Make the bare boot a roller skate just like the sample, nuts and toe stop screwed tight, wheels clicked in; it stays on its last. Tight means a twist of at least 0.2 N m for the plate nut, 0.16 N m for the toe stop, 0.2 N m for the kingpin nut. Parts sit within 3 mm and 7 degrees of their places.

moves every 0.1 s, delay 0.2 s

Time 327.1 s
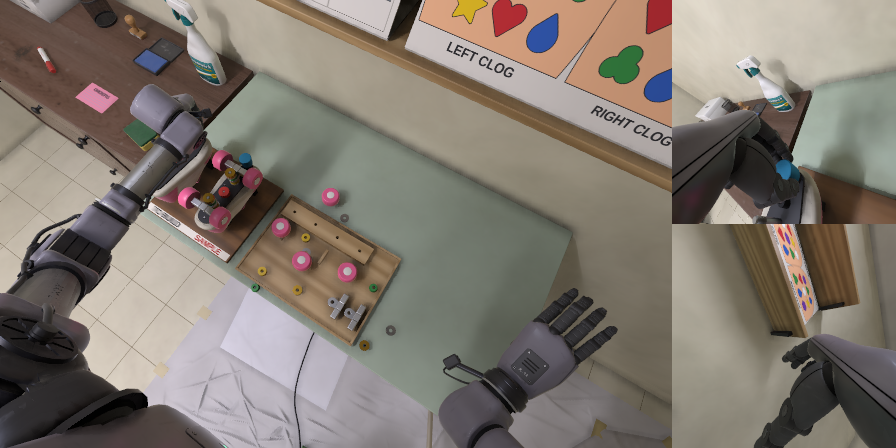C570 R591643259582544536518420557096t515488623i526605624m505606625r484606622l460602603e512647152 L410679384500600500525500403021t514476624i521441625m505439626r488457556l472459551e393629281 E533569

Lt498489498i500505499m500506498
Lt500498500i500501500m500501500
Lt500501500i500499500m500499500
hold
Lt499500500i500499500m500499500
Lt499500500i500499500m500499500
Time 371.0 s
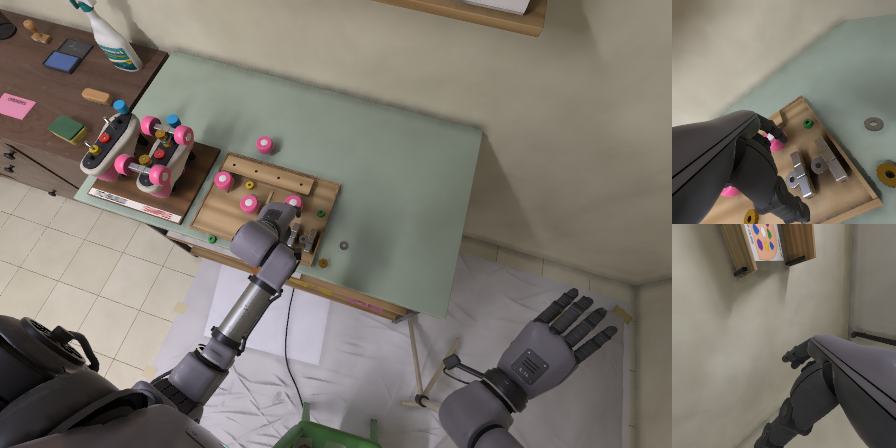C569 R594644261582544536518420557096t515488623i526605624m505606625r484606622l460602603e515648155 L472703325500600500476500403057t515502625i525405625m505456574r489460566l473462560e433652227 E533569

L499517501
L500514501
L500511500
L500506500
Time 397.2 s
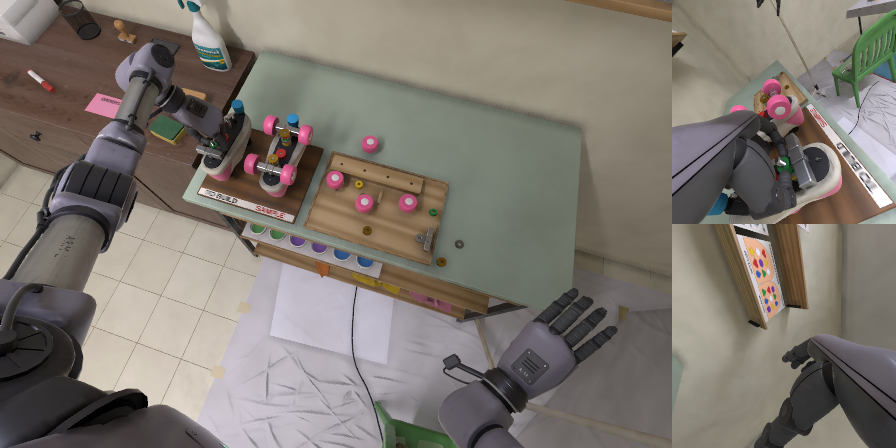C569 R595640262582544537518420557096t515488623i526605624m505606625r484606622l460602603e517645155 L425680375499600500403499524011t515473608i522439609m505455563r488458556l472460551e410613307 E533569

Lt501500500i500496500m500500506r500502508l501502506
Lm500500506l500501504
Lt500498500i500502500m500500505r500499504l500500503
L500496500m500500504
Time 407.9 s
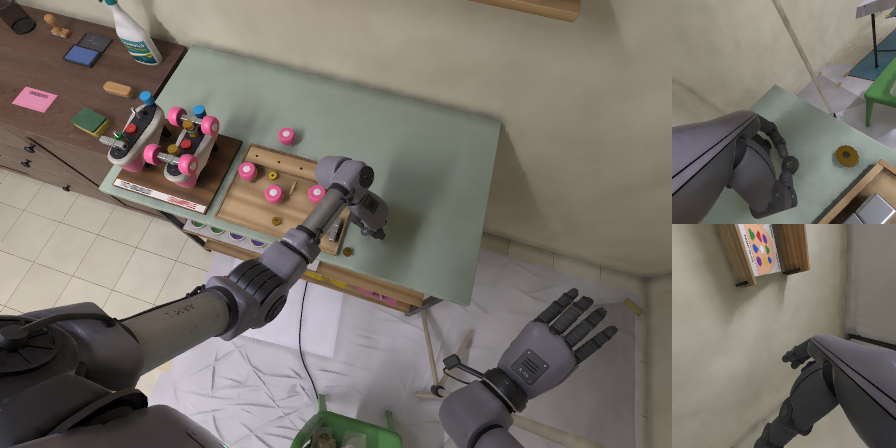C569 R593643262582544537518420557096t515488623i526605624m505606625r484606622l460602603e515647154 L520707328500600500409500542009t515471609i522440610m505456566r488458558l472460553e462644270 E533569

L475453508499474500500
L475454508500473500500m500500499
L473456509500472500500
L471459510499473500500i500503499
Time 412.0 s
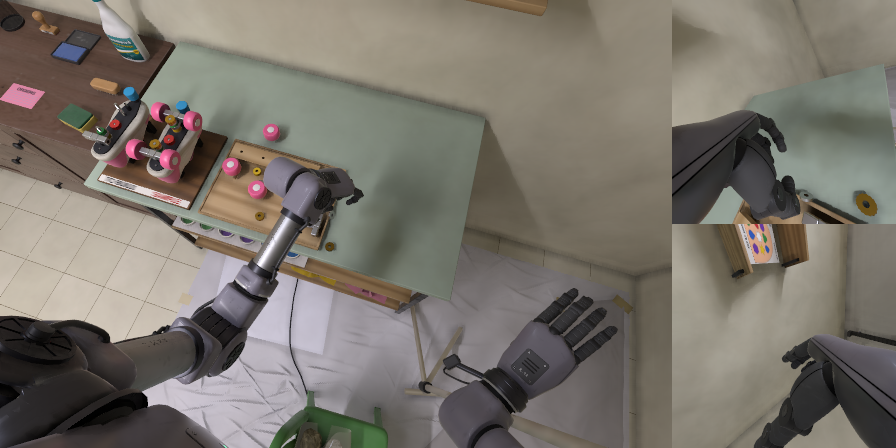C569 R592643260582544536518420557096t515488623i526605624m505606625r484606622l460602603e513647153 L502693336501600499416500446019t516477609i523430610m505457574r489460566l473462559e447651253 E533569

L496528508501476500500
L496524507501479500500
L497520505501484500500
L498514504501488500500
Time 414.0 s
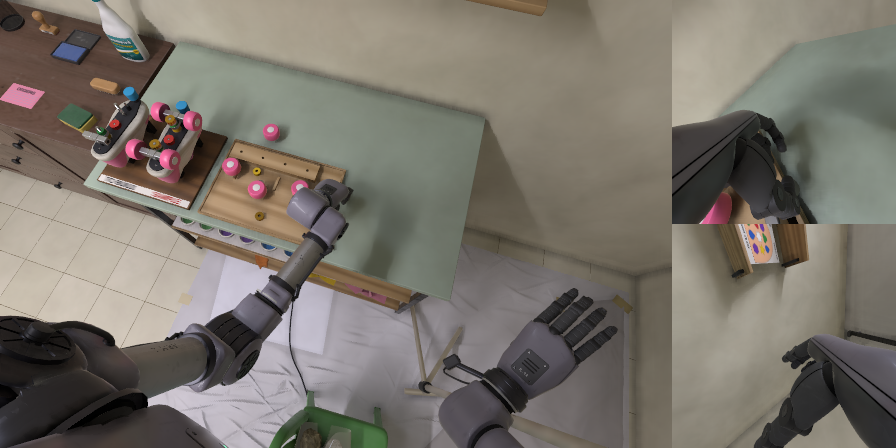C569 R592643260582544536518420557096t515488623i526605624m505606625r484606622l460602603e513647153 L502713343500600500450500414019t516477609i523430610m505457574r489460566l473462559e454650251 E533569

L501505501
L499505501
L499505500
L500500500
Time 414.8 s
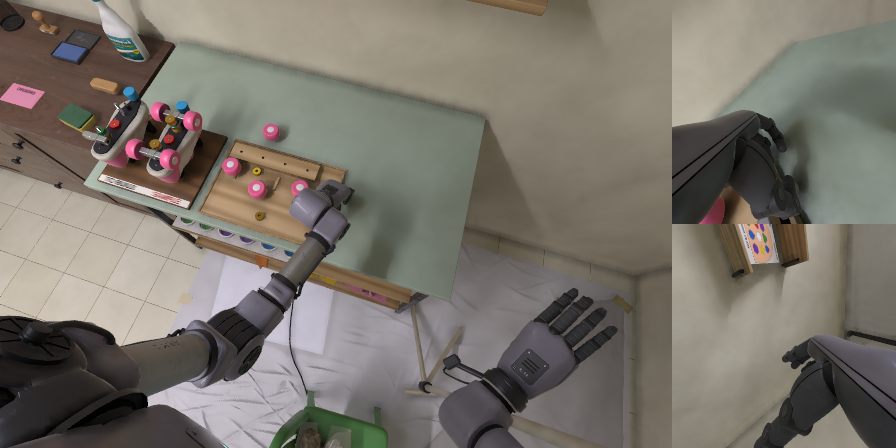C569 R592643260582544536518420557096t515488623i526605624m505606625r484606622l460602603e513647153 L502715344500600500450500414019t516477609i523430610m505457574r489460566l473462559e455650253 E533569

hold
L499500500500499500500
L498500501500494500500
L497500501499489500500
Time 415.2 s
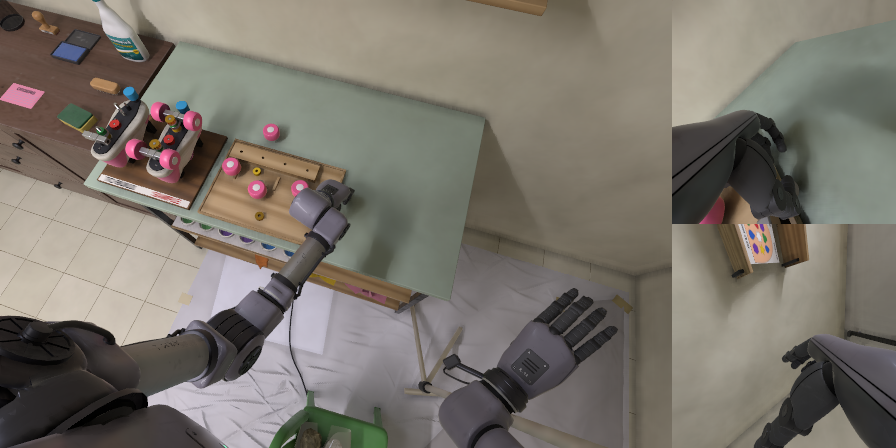C569 R592643260582544536518420557096t515488623i526605624m505606625r484606622l460602603e513647153 L502715344500600500450500413019t516477608i523430610m505457574r489460566l473462559e455650253 E533569

L497501501499487500500
L497501501500486500500
L497501501501486500500t499500500
L497502500500487500500
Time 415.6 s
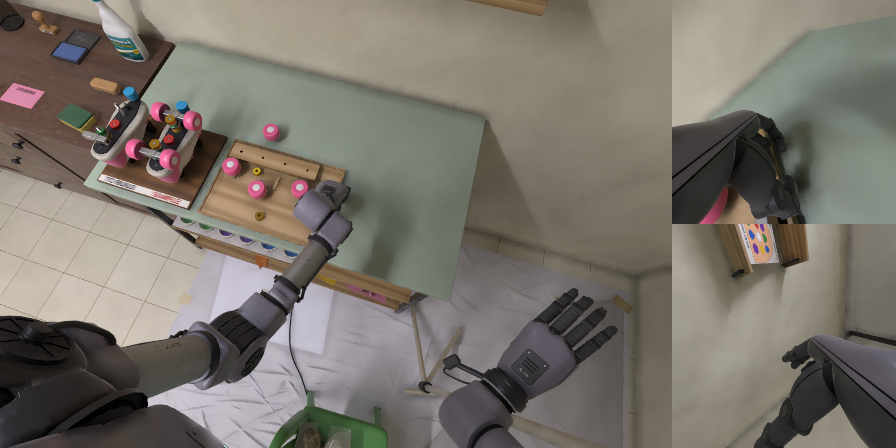C569 R592643260582544536518420557096t515488623i526605624m505606625r484606622l460602603e513647153 L501715344500600499467500406019t516477608i523430610m505457574r489460566l473462559e456650252 E533569

L500500500500500500500
hold
hold
hold
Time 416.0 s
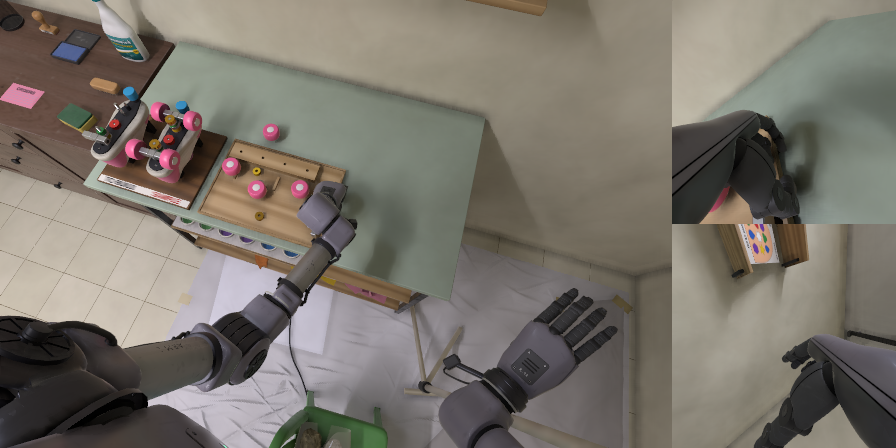C569 R592643260582544536518420557096t515488623i526605624m505606625r484606622l460602603e513647153 L501715344500600500473500404019t515477608i523430610m505457574r489460566l473462559e457650251 E533569

hold
Lt500501501
hold
L500496500
L500489500t500501500
L501486499500503500500
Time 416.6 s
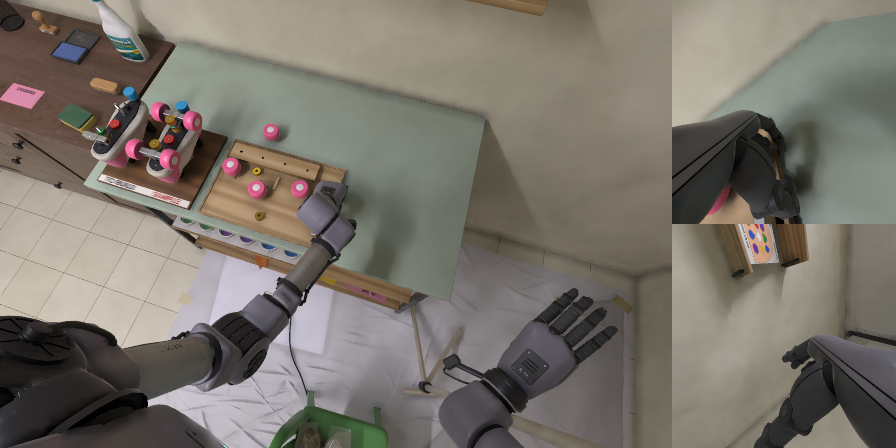C569 R592643260582544536518420557096t515488623i526605624m505606625r484606622l460602603e513647153 L501715344500600500473500404019t515477609i523430610m505457574r489460566l473462559e457650251 E533569

L501489499500508500500t500500499
L500492499500514500500
L499493498500520500500
L498493497500524500500
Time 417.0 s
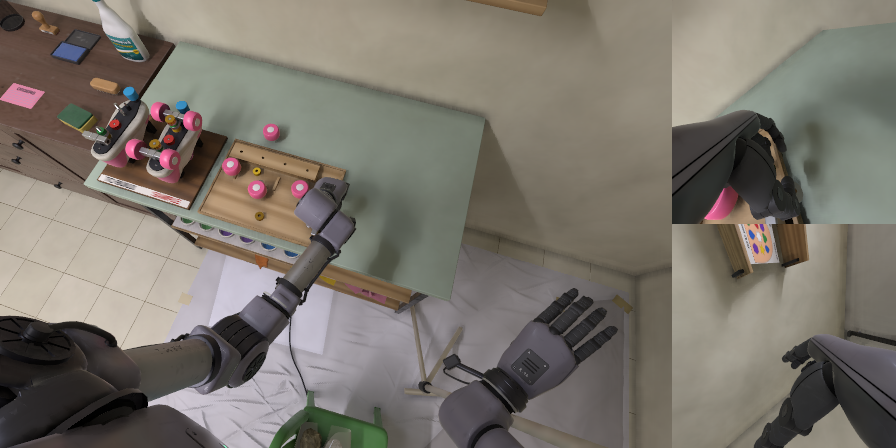C569 R592643260582544536518420557096t515488623i526605624m505606625r484606622l460602603e513647153 L501710344500600500465500406020t515478608i523430610m505457574r489460566l473462559e455650250 E533569

L498494496500526500500
L498496496500528500500
L498497497499528499500
L498496498499528499500
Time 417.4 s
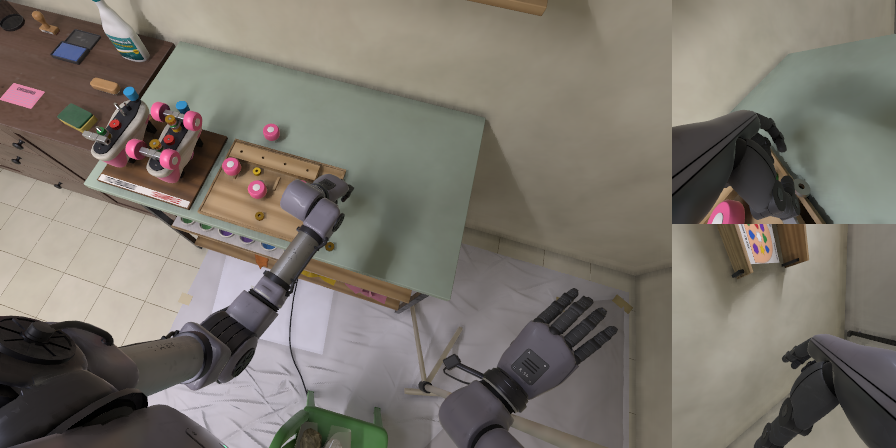C569 R592643260582544536518420557096t515488623i526605624m505606625r484606622l460602603e513647153 L500707343500600500433500426019t515477608i523430610m505457574r489460566l473462559e449651254 E533569

L498496498500528500500
L498498497500527500500
L498501496499527499500
L498502497499528499500
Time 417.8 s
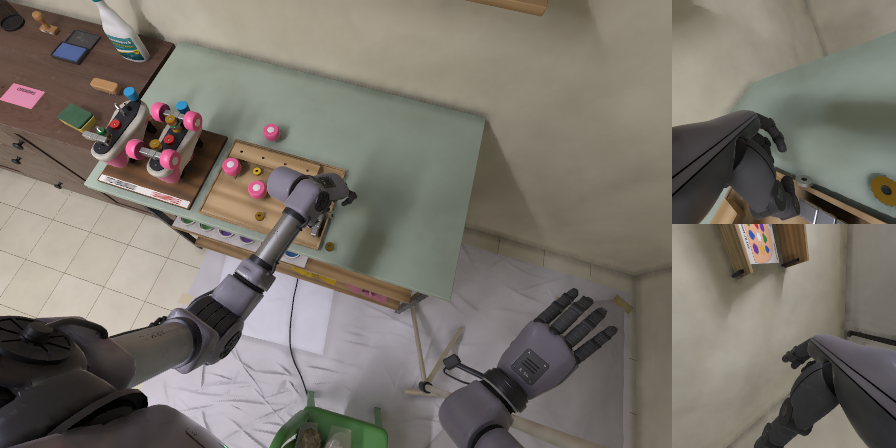C569 R592643260582544536518420557096t515488623i526605624m505606625r484606622l460602603e513647153 L499706341500600501408500460019t515477608i523430610m505457574r489460566l473462559e444650262 E533569

L498502497499528500500
L498503497499528500500
L498504496500527500500
L498505496500525500500
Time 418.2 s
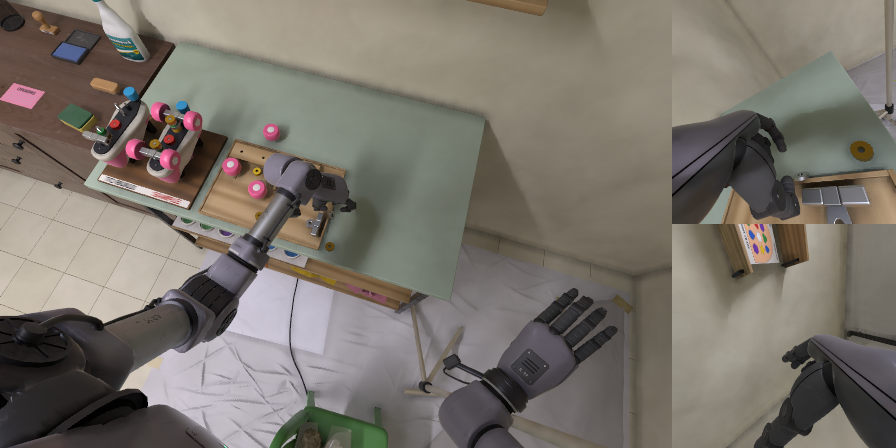C569 R592643260582544536518420557096t515488623i526605624m505606625r484606622l460602603e513647153 L499707340500600500400500502019t515477608i523430610m505457574r489460566l473462559e443647271 E533569

L499506497499523500500
L500505499499519500500
L500504500500514500500
L500506499500508500500
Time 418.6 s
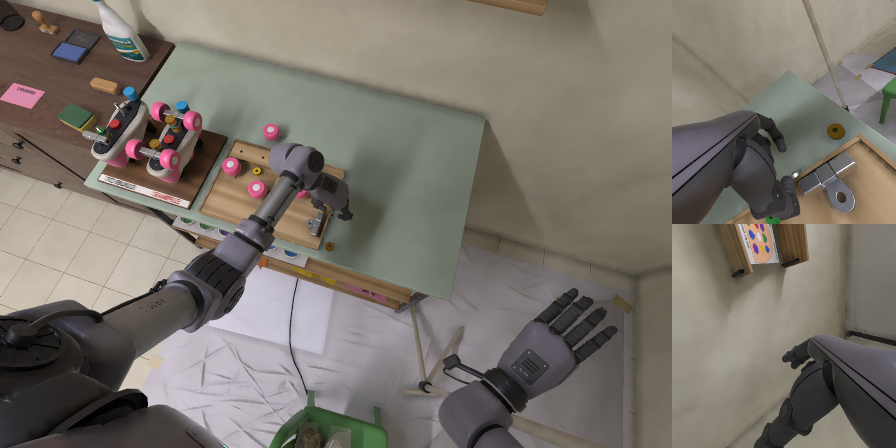C569 R592643260582544536518420557096t515488623i526605624m505606625r484606622l460602603e513647153 L498709338501600500407501538019t515477608i523430610m505457574r489460566l473462559e448643279 E533569

L499510499
L501510500
L503506499
L504502499
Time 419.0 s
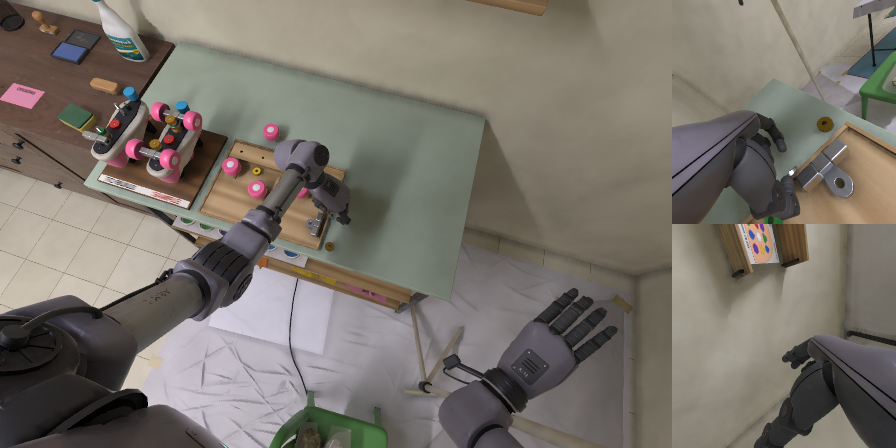C569 R592643260582544536518420557096t515488623i526605624m505606625r484606622l460602603e513647153 L498713338501600500412501547019t515477608i523430610m505457574r489460566l473462559e450641282 E533569

L505501498
L505500499
L505500499
L505500499
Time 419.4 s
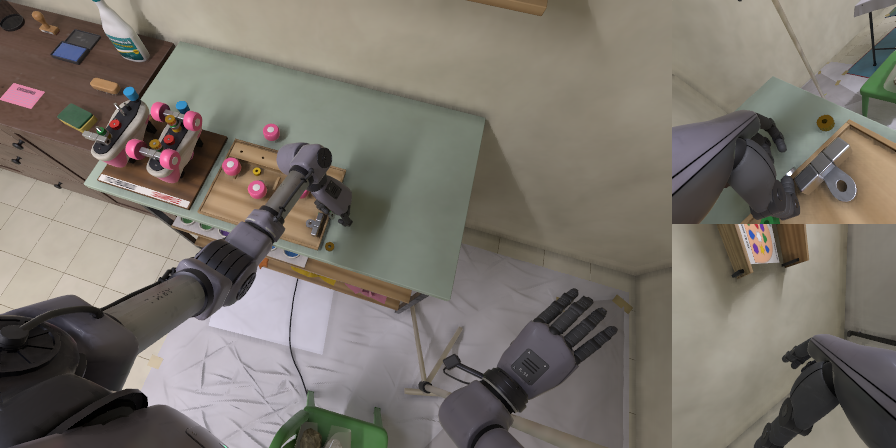C569 R592643260582544536518420557096t515488623i526605624m505606625r484606622l460602603e513647153 L500714337501600500412501547019t515477608i523430610m505457574r489460566l473462559e452641281 E533569

L505500498
L505500498
L504500498
L505500498
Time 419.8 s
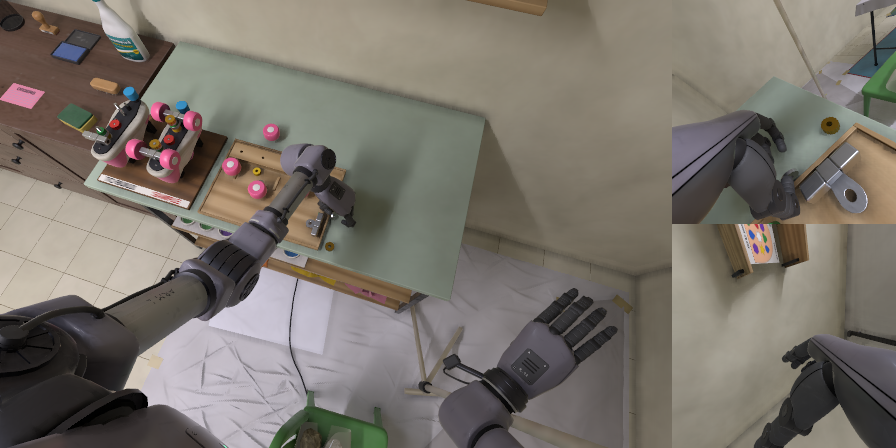C569 R592643260582544536518420557096t515488623i526605624m505606625r484606622l460602603e513647153 L502714337501600500412501547019t515477608i523430610m505457574r489460566l473462559e453641281 E533569

L506500498
L507500498
L507500498
L506500498
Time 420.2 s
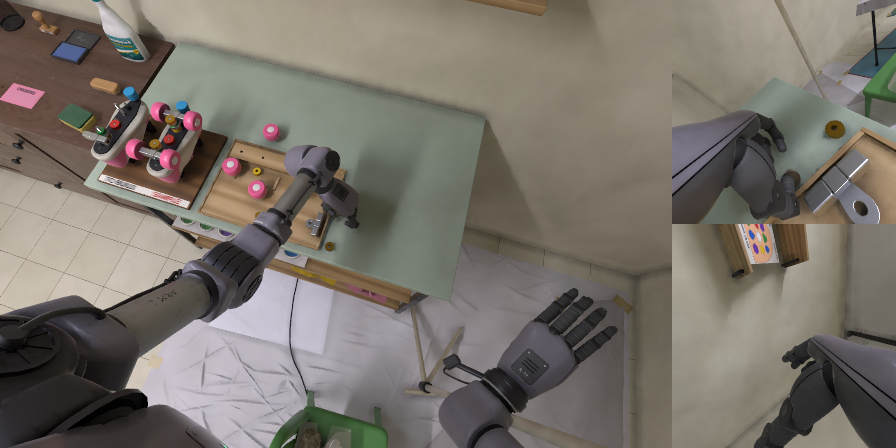C569 R592643260582544536518420557096t515488623i526605624m505606625r484606622l460602603e513647153 L504714336501600500412501547019t515477608i523430610m505457574r489460566l473462559e455641280 E533569

hold
hold
L499499500
L499495500500498500500
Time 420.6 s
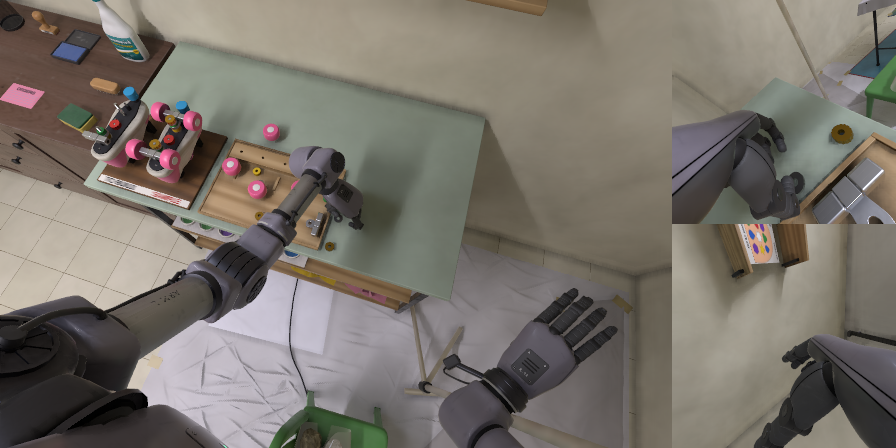C569 R592643260582544536518420557096t515488623i526605624m505606625r484606622l460602603e513647153 L506714335501600500412501547019t515477608i523430610m505457574r489460566l473462559e456641280 E533569

L500492500500495500500
L499491501500489500500
L498492501500482500500
L498493501500477500500
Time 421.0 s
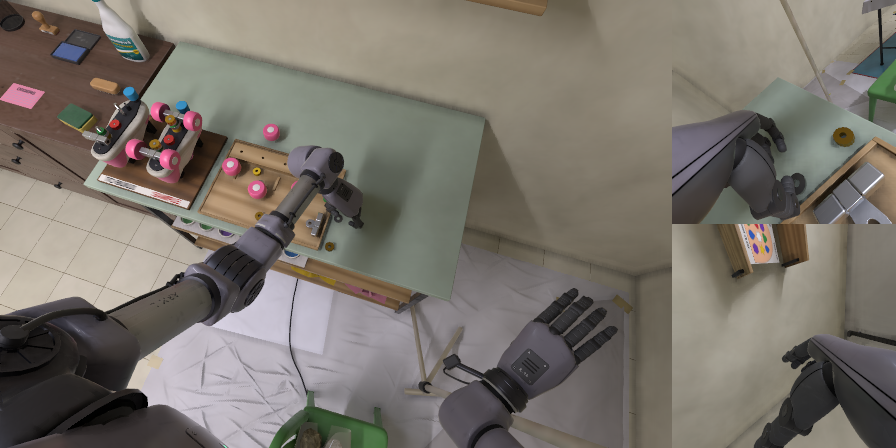C569 R592643260582544536518420557096t515488623i526605624m505606625r484606622l460602603e513647153 L506711335501600500409501542019t515477608i523430610m505457574r489460566l473462559e454643277 E533569

L498493501500474500500
L498492502500472500500
L497493502500472500500
L495496503500472500500
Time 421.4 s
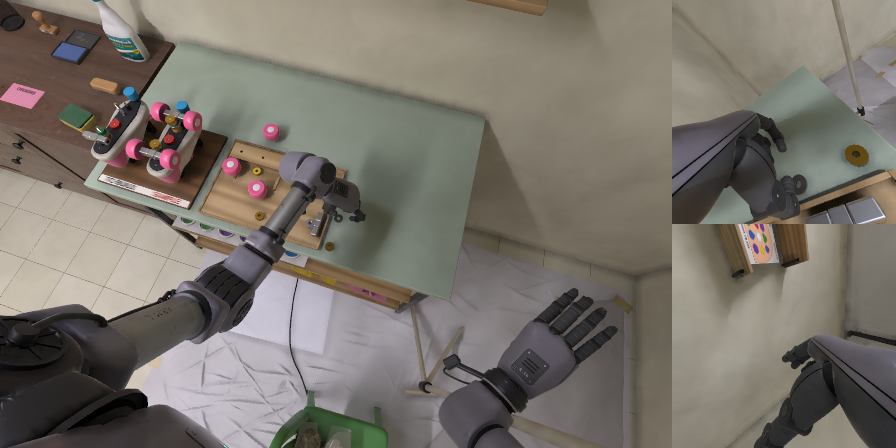C569 R592643260582544536518420557096t515488623i526605624m505606625r484606622l460602603e513647153 L505708336500600500400500506019t515477608i523430610m505457574r489460566l473462559e448648267 E533569

L494499504500471500500
L495503503501472501500
L497505502501472501500
L498507501500472500500
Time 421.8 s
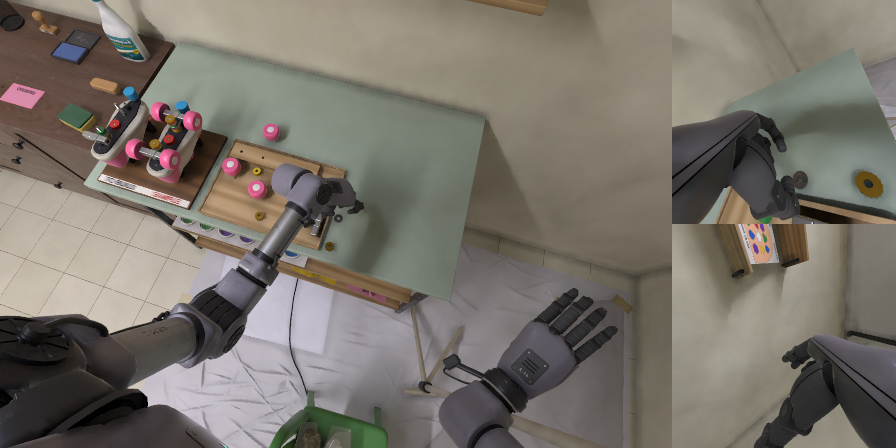C569 R592643260582544536518420557096t515488623i526605624m505606625r484606622l460602603e513647153 L503706338500600500407500463019t515477608i523430610m505457574r489460566l473462559e447651257 E533569

L499508501500472500500
L499508501500476501500
L500507500501481501500
L500504500501486501500
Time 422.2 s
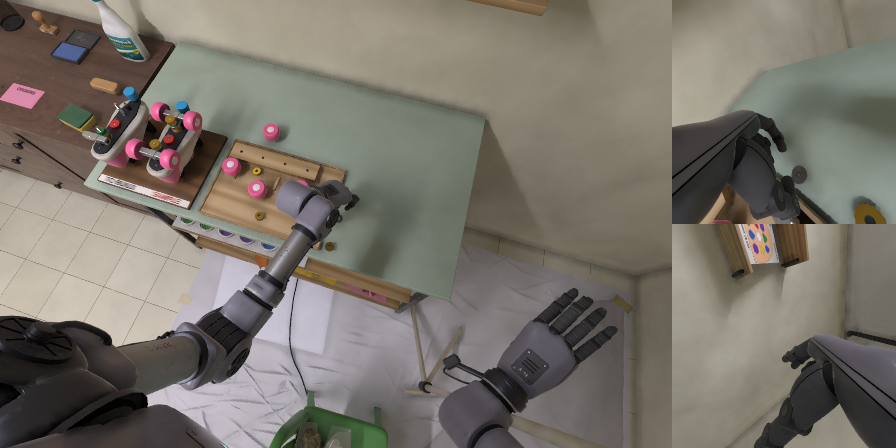C569 R592643260582544536518420557096t515488623i526605624m505606625r484606622l460602603e513647153 L502709338500600499430500429019t515477608i523430610m505457574r489460566l473462559e451651249 E533569

L500503500500491500500
L500502501500496500500
L500501500
hold
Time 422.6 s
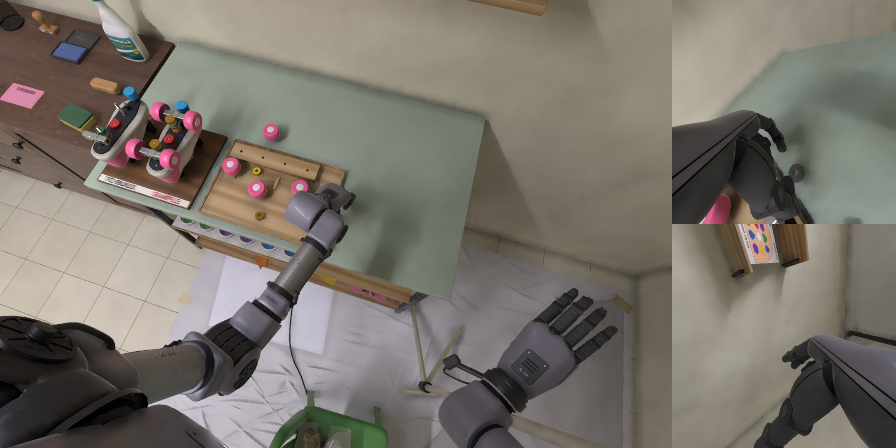C569 R592643260582544536518420557096t515488623i526605624m505606625r484606622l460602603e513647153 L502711338500600500445500417019t515477608i523430610m505457574r489460566l473462559e453651247 E533569

hold
L499500500500497500500
L499500500500494500500
L499501500500494500500
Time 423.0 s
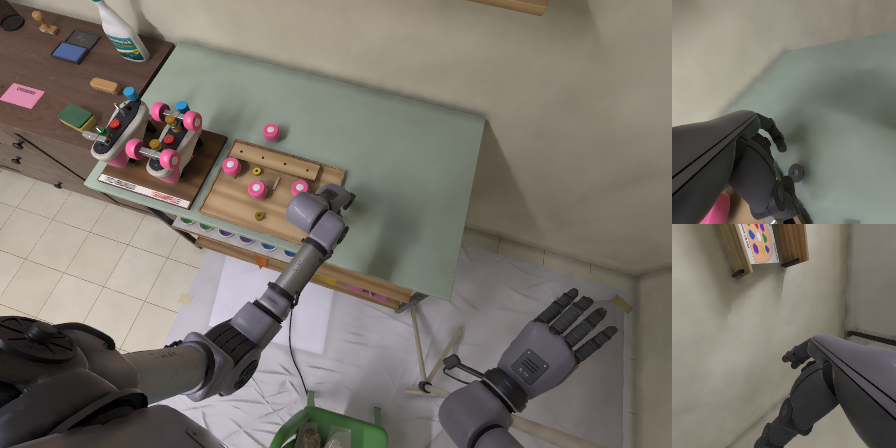C569 R592643260582544536518420557096t515488623i526605624m505606625r484606622l460602603e513647153 L502711338500600500445500416019t515477608i523430610m505457574r489460566l473462559e453651247 E533569

L499501500500495500500
hold
L500500500500499501500
hold
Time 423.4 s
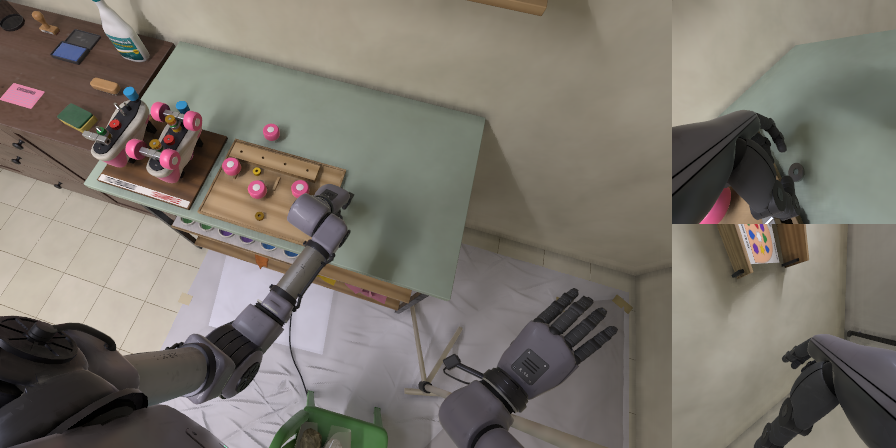C569 R592643260582544536518420557096t515488623i526605624m505606625r484606622l460602603e513647153 L501711338500600500452500412019t515477608i523430610m505457574r489460566l473462559e454651246 E533569

hold
L500504501
L500509501501500499500
L500512501
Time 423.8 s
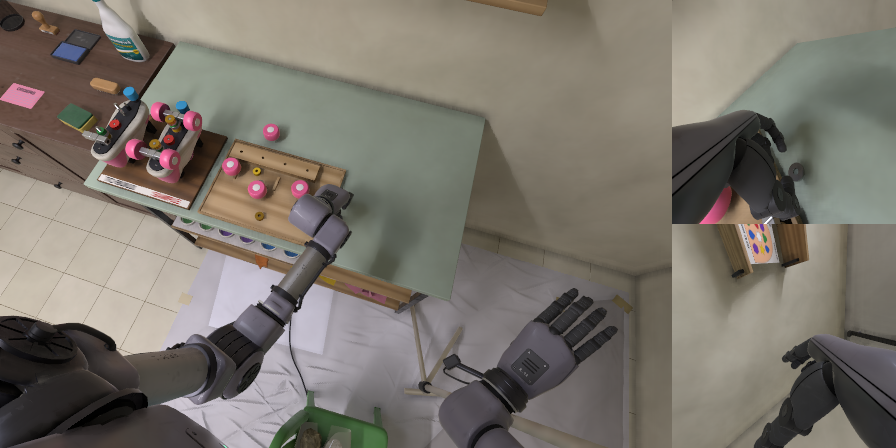C569 R592643260582544536518420557096t515488623i526605624m505606625r484606622l460602603e513647153 L502711338499600500453500412019t515477608i523430610m505457574r489460566l473462559e455651246 E533569

L499513500
L500512501
L500509501
L500504500
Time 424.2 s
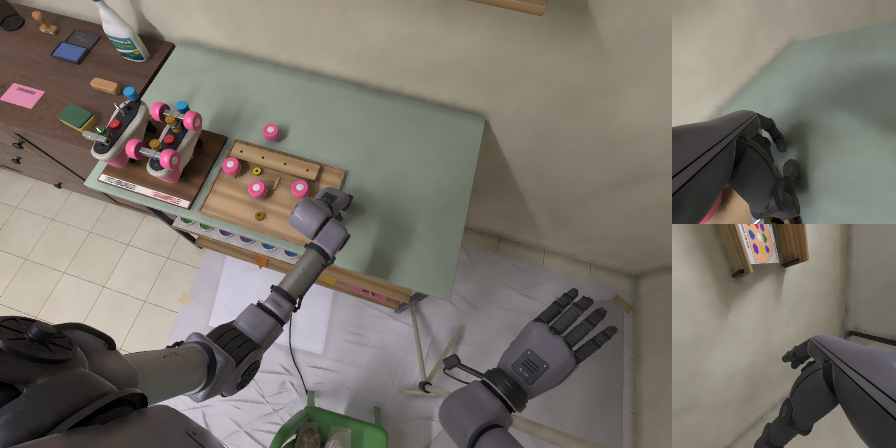C569 R592643260582544536518420557096t515488623i526605624m505606625r484606622l460602603e513647153 L501717339500600500453501412019t515477608i523430610m505457574r489460566l473462559e454651247 E533569

hold
Lt500500501
hold
Lt500498501i500501501
Lt500495500i499505500
hold
Li499505500
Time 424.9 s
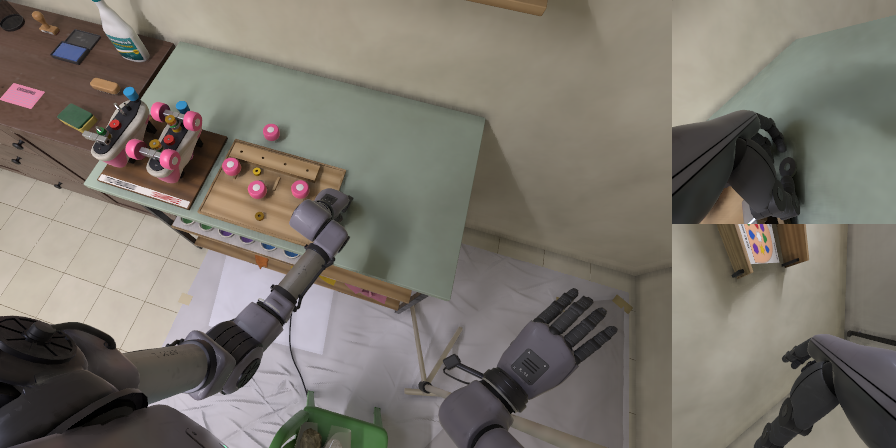C569 R592643260582544536518420557096t515488623i526605624m505606625r484606622l460602603e513647153 L502718339500600501453501412018t515477608i523431610m505457574r489460566l473462559e454651248 E533569

Li499505500
L500501499
Lt500498500i499505500
Lt500501500i500500501
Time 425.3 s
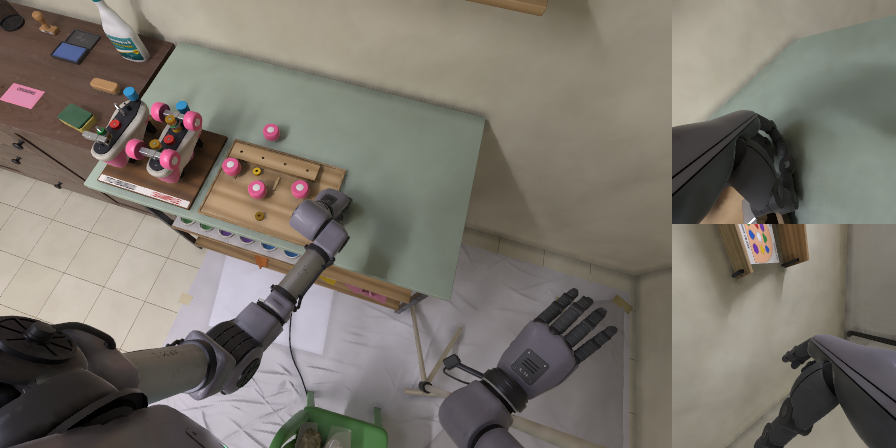C569 R592643260582544536518420557096t515488623i526605624m505606625r484606622l460602603e513647153 L502718339500600501453501412011t515473608i522438609m505457574r489460566l473462559e454651248 E533569

Lt501499500i500502499m500500499r500500499l500500499
Lt501497499i500503498m500500497r500500497l500500497
hold
Lt500495499i499504498m500500497r500500497
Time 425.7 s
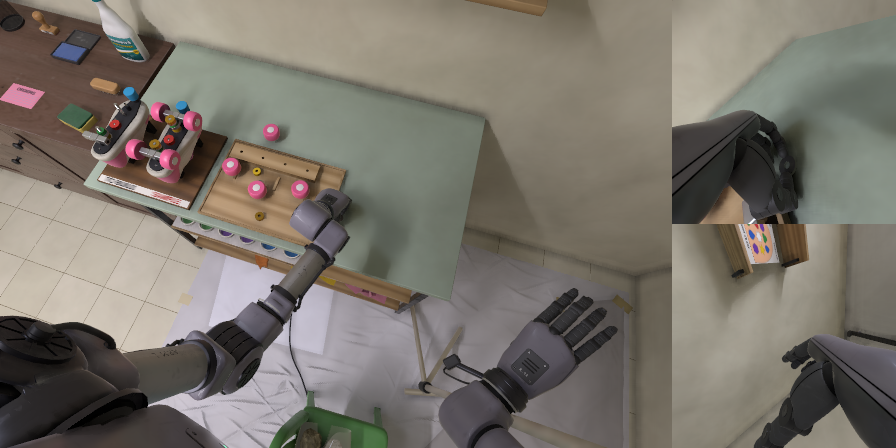C569 R592643260582544536518420557096t515488623i526605624m505606625r484606622l460602603e513647153 L502718339500600501453501412010t516473608i522439609m505457573r489460565l473462558e454651248 E533569

Lm500500497r500500497l500500498
Lt500496499m500500497l500500498
Lm500500497r500500497l500500498
hold
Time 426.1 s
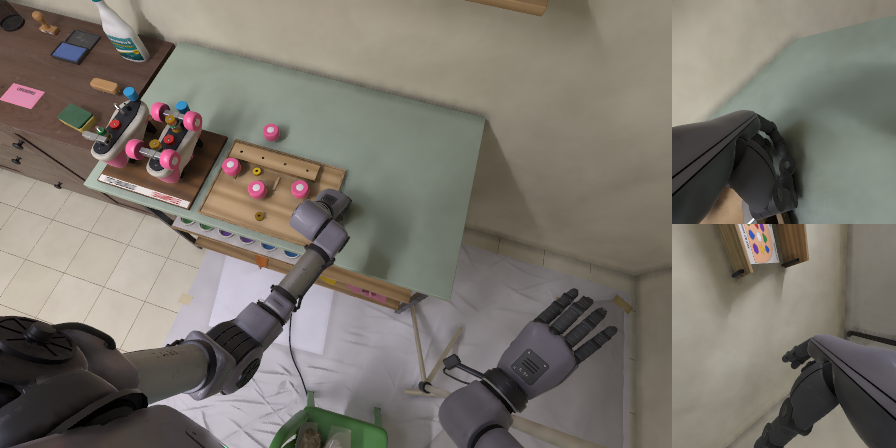C569 R592643260582544536518420557096t515488623i526605624m505606625r484606622l460602603e513647153 L502718339500600501453501412010t515472608i522439609m505457569r489460561l473462555e454651248 E533569

Lm500500497r500499498l500499498
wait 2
L500499499m500499498r500499499l500499499
L500497499
L500495500
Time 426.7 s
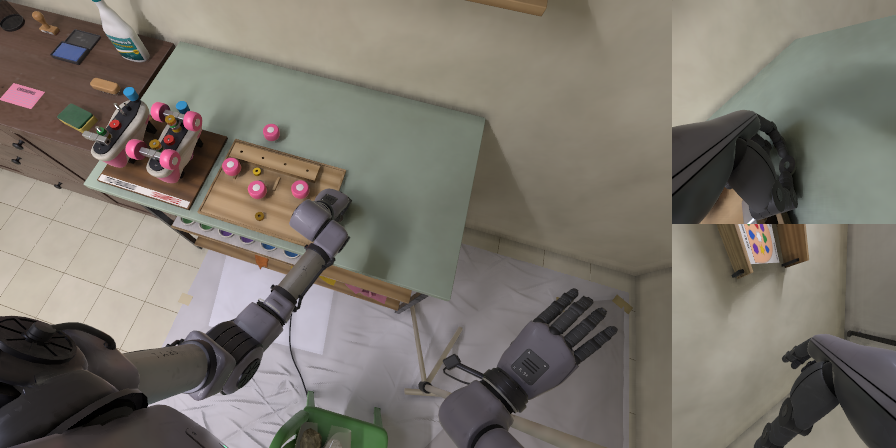C569 R592643260582544536518420557096t515488623i526605624m505606625r484606622l460602603e513647153 L502718339500600501453501412010t515472608i522439609m505457566r488459559l473461553e454651248 E533569

L500493500
L500492500
L500494500
hold
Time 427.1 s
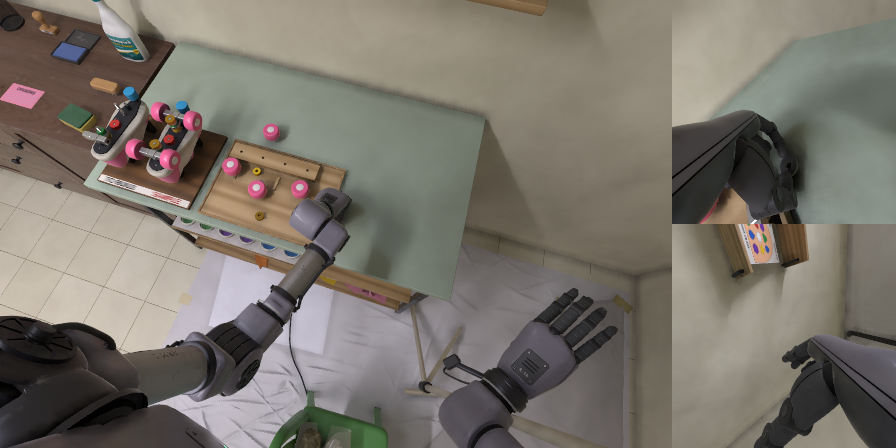C569 R592643260582544536518420557096t515488623i526605624m505606625r484606622l460602603e513647153 L502715339500600501453501412010t515472608i522440609m505456564r488458558l472461552e454651247 E533569

L500499501
hold
hold
L497493501500498500500
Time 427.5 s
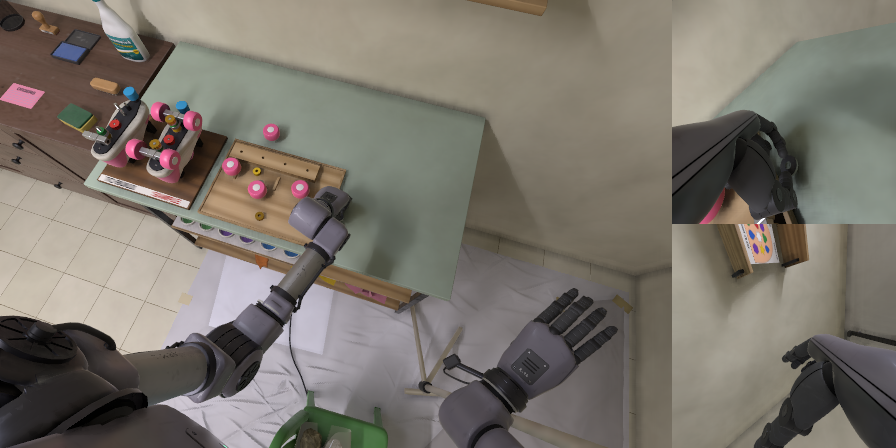C569 R592643260582544536518420557096t515488623i526605624m505606625r484606622l460602603e513647153 L502714339500600501453501412010t515472608i522440609m505456564r488458558l472461552e454651247 E533569

L492485502500495500500
L487475503500493500500
L483466505499490500500
L479457507499488500500
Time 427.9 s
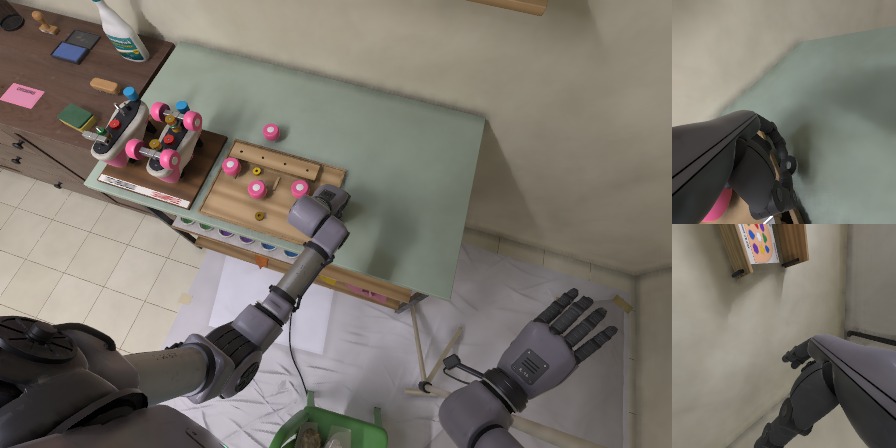C569 R592643260582544536518420557096t515488623i526605624m505606625r484606622l460602603e513647153 L499710339500600501457501410010t515472608i522440609m505456564r488458558l472461552e453651245 E533569

L476449508500486501500
L474448508500485501500
L471448508499484500500t501495498i500504499
L464451511499483500500
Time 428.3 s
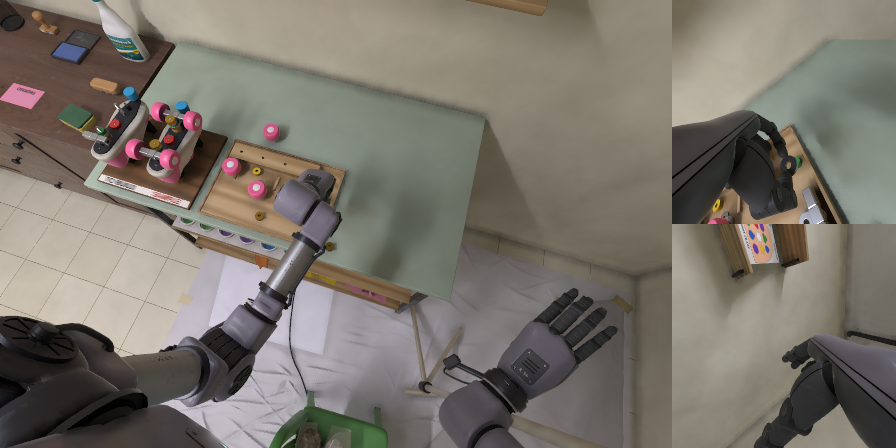C569 R592643260582544536518420557096t515488623i526605624m505606625r484606622l460602603e513647153 L489690342500600501475501403009t515472608i522440609m505456564r488458558l472461552e450652246 E533569

L458459513500482501500
L451471515500483501500
L444482516499483501500
L440492517499483501500
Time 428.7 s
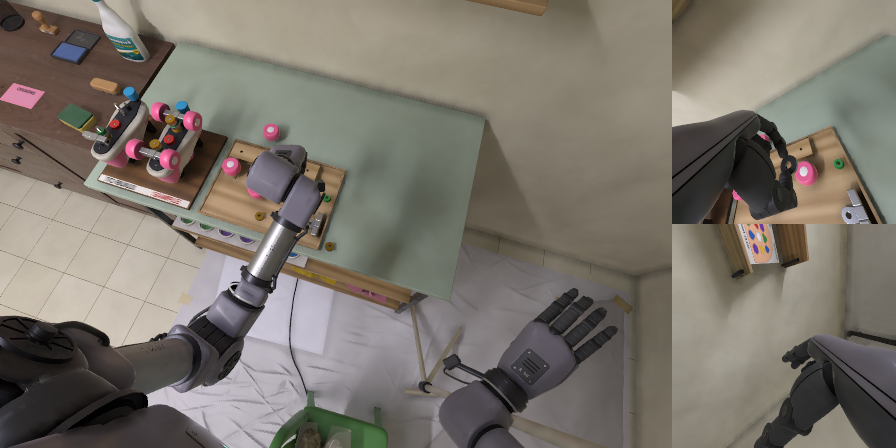C569 R592643260582544536518420557096t515488623i526605624m505606625r484606622l460602603e513647153 L473670347501600501501501400009t515472608i522440610m505456564r488458558l472461552e439652255 E533569

L441497517500484501500
L441500517500484500500
L441500517500485500500
L440499517500485501500
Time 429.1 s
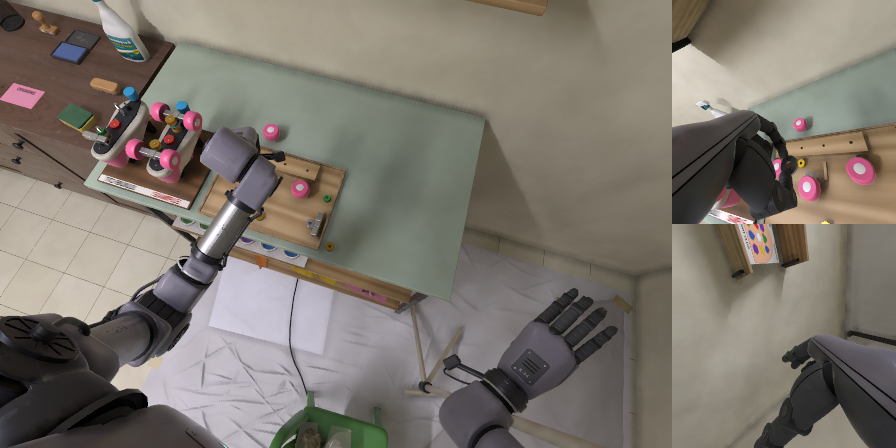C569 R592643260582544536518420557096t515488623i526605624m505606625r484606622l460602603e514647153 L447667354500600500526500403009t515471608i522440610m505456564r488458558l472461552e411645265 E533569

L440499517500484501500
L442500516500484500500
L440500517500484500500
L440499517500484500500
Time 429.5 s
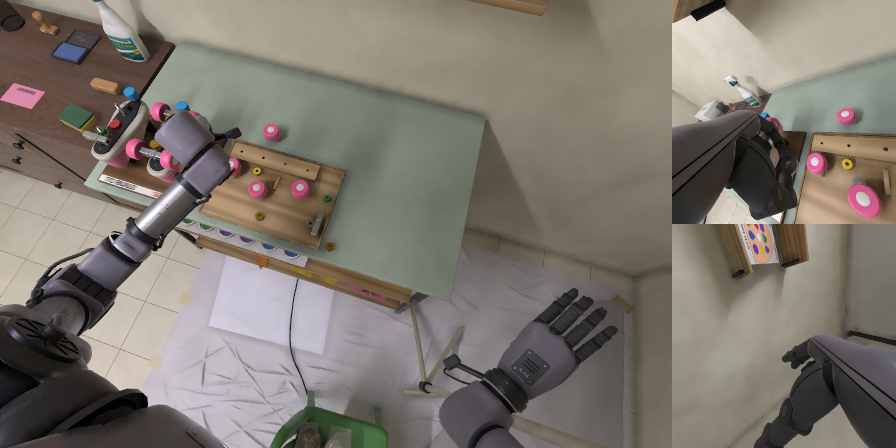C569 R592643260582544536518420557096t515488623i526605624m505606625r484606622l460602603e514647153 L421667362500600500548500412009t515471608i522440610m505456564r488458558l472461552e386629272 E533569

L443499516500484500500
L442499516500484500500
L442500517500485500500
L441501517500485501500
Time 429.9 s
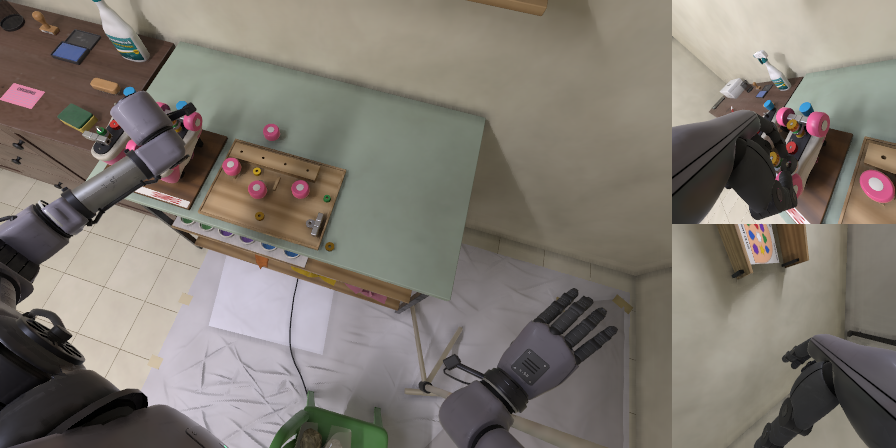C569 R592643260582544536518420557096t515488623i526605624m505606625r484606622l460602603e514647153 L395668369500600499568499427009t515471608i522440610m505456564r488458558l472461552e372609279 E533569

L441503516501484501500
L443505516501485501500
L444508516500485501500
L453509513500487501500
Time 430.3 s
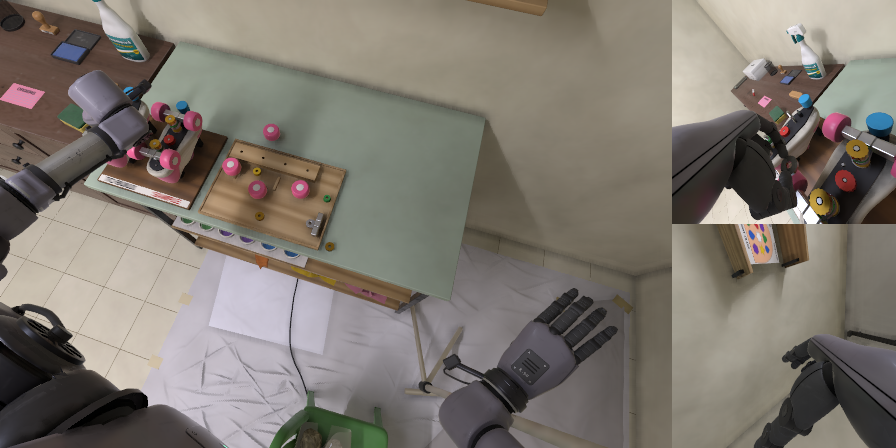C569 R592643260582544536518420557096t515488623i526605624m505606625r484606622l460602603e513647153 L369668377500600500583500445009t515471608i522440610m505456564r488458558l472461552e374607283 E533569

L463510510500490501500
L474508507500493501500
L485506505500496501500
L493503503
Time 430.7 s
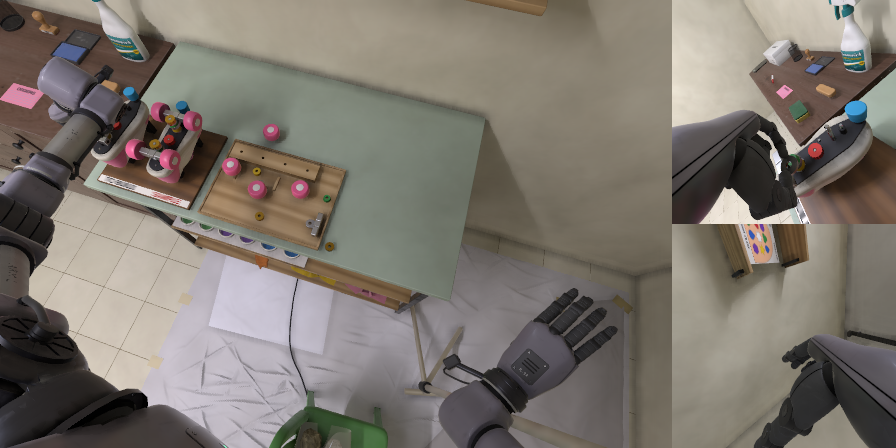C569 R592643260582544536518420557096t515488623i526605624m505606625r484606622l460602603e513647153 L349672382501600499592499461009t515471608i522440610m505456564r488458558l472461552e385612292 E533569

L499502501501499501500
hold
L501501500500500501500
Lt500496500i499505498
